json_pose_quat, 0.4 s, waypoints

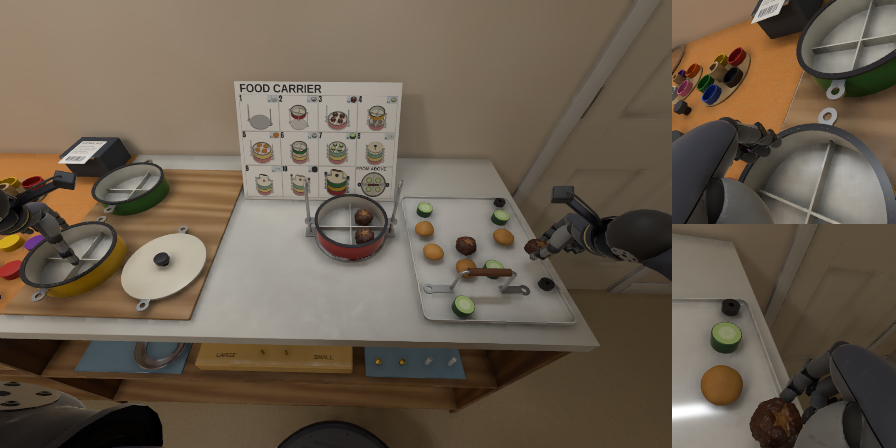R 571 -334 929, 13 22 -97, 87 -49 1, 25, tips 15 19 124, 15 75 125, 6 44 69, -10 40 61, -21 39 55. L 365 646 941, 0 0 -100, -56 -83 0, 96, tips 15 15 121, 21 -109 122, 4 -109 124, -12 -110 120, -28 -107 100. Base. Head 12 48. Camera 127 16 1401, 66 14 -74, 21 -98 0
{"right": {"position": [0.571, -0.334, 0.929], "rotation": [0.063, -0.857, -0.499, -0.115], "gripper": 0.025, "thumb": [0.015, 0.019, 0.124], "index": [0.015, 0.075, 0.125], "middle": [0.006, 0.044, 0.069], "ring": [-0.010, 0.040, 0.061], "little": [-0.021, 0.039, 0.055]}, "left": {"position": [0.365, 0.646, 0.941], "rotation": [0.000, 0.956, -0.294, 0.000], "gripper": 0.096, "thumb": [0.015, 0.015, 0.121], "index": [0.021, -0.109, 0.122], "middle": [0.004, -0.109, 0.124], "ring": [-0.012, -0.110, 0.120], "little": [-0.028, -0.107, 0.100]}, "base": [0.000, 0.000, 0.000], "head": [0.210, 0.836]}

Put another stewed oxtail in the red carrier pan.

{"right": {"position": [0.574, -0.291, 1.014], "rotation": [0.063, -0.859, -0.495, -0.116], "gripper": 0.010, "thumb": [0.016, 0.033, 0.121], "index": [0.016, 0.061, 0.122], "middle": [0.006, 0.044, 0.064], "ring": [-0.009, 0.041, 0.058], "little": [-0.021, 0.040, 0.052]}}
